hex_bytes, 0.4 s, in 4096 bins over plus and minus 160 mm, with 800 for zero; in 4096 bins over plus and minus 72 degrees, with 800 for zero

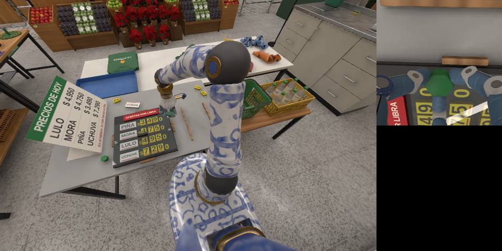R -108 586 472, -1 100 4, -21 3 -98, 24, tips 0 -19 147, 17 11 146, -18 11 147. Base. Camera 669, 0 84 55, 100 0 0

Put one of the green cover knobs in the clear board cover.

864B438187F77E853CEEA800800800800800800800800800800800800
